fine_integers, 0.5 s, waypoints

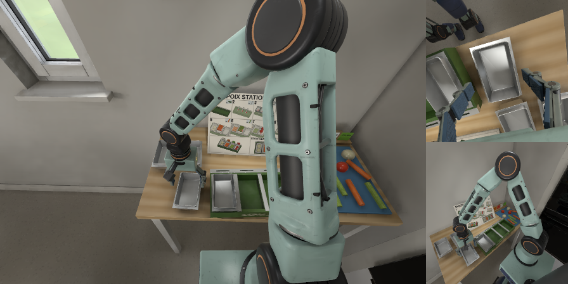R 353 231 959, -1 -1 -100, 8 100 -1, 106. Base. Camera -1 135 1578, 67 -1 -74, -1 -100 0
35259,23081,95918,-1328,-31322,119,10566,0,0,0

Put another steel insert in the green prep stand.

35281,23202,91818,-1216,-31303,-58,10064,3,8,3
